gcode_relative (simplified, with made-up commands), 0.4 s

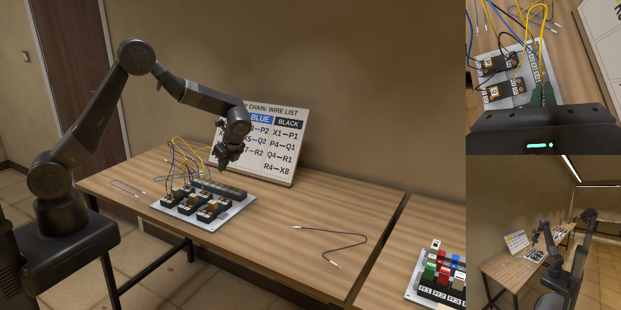R 544 -263 120, 10 46 -88, 98 -21 0, 5. Base. Camera -372 -1022 677, 73 56 -39, 59 -80 -5

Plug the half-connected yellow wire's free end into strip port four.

G91 G1 X6.9 Y26.7 Z-32.2 A4.6 B-1.3 C1.7 S0.0
